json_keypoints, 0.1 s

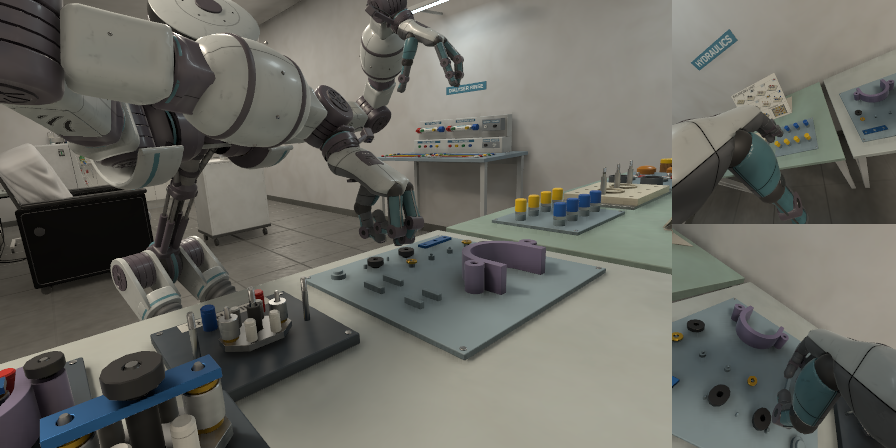R 652 -107 51, 5 -1 -100, 94 -34 5, 11, tips 24 35 133, 26 79 135, 9 54 93. L 539 380 347, 0 0 -100, -100 0 0, 119, tips 22 14 152, 30 -130 154, 6 -130 154. Camera 940 -677 241, -55 80 -23, 83 55 -7
{"right": {"points": [645.4, -105.8, 171.2, 637.1, -101.8, 50.6, 666.2, -112.3, 52.2], "thumb": [24.0, 35.3, 133.2], "index": [26.0, 79.1, 135.1], "middle": [8.9, 54.4, 92.7]}, "left": {"points": [539.2, 379.7, 467.0, 469.8, 380.0, 347.0, 608.8, 380.0, 347.1], "thumb": [21.5, 13.6, 151.9], "index": [29.9, -129.6, 153.6], "middle": [5.8, -130.1, 154.5]}}

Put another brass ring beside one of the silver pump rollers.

{"right": {"points": [656.3, -80.1, 164.2, 651.1, -76.8, 43.7, 674.9, -85.4, 45.1], "thumb": [24.0, 34.3, 133.2], "index": [26.0, 78.1, 135.1], "middle": [7.9, 54.4, 92.7]}, "left": {"points": [538.7, 379.9, 467.1, 469.4, 380.1, 347.0, 608.4, 380.1, 347.2]}}
